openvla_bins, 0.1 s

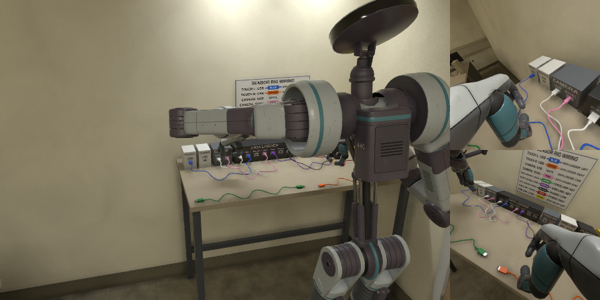R 530 68 1749, -22 94 26, -35 -33 88, 11, tips 24 36 133, 26 81 135, 9 54 93. L 28 34 1860, 4 81 59, 100 0 -6, 4, tips 24 -40 133, 26 -76 135, 9 -54 92. Base. Camera 817, -2 -93 -36

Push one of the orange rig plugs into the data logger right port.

127 139 132 128 128 128 24 128 128 128 128 128 128 128 128 128 128 128 128 128 128 128 10 128 128 128 128 128 128 128 128 128 128 128 128
